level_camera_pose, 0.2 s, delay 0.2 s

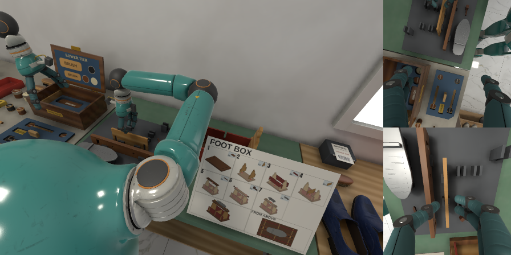R -207 582 631, 2 100 5, 26 -5 96, 28, tips 0 -23 145, 12 22 146, -12 22 147. L -471 441 621, 26 97 -2, -10 1 -99, 126, tips 0 75 145, 12 -74 147, -12 -74 147. Base. Camera 711, 7 66 75, 99 -11 0
R448646408502600505526495596028t500500500i500500500m500500500 L382610405526597498490501401126t500500500i500500500m500500500 B500500500

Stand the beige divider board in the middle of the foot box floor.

R448647408501600505527495596028m500500499
